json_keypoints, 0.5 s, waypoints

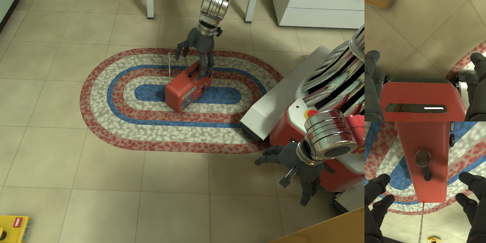R 280 -488 176, 24 -9 -97, 5 100 -8, 100, tips 19 -59 147, 18 57 147, -18 57 147, -18 -59 147. L 398 -17 207, 0 0 -100, 0 -100 0, 126, tips 18 74 147, 18 -74 147, -18 -74 147, -18 74 147. Camera 767 -46 865, -37 -36 -85, -73 69 2
{"right": {"points": [251.5, -477.4, 292.2, 277.3, -548.1, 181.1, 283.1, -428.5, 171.3], "thumb": [18.5, -58.9, 146.6], "index": [18.4, 57.3, 146.9], "middle": [-18.4, 57.1, 147.0], "ring": [-18.4, -59.2, 146.8]}, "left": {"points": [398.0, -16.8, 326.5, 398.0, -89.7, 206.4, 398.0, 56.4, 206.6], "thumb": [18.4, 74.0, 146.6], "index": [18.4, -74.1, 146.5], "middle": [-18.4, -74.1, 146.5], "ring": [-18.4, 74.1, 146.5]}}

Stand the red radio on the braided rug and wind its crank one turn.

{"right": {"points": [216.7, -515.7, 320.8, 204.5, -588.8, 201.4, 238.5, -446.7, 200.4], "thumb": [18.5, -74.3, 146.9], "index": [18.4, 73.9, 147.0], "middle": [-18.4, 73.7, 147.0], "ring": [-18.4, -73.8, 146.8]}, "left": {"points": [397.9, -16.7, 326.2, 397.8, -89.6, 206.2, 397.7, 56.5, 206.3]}}
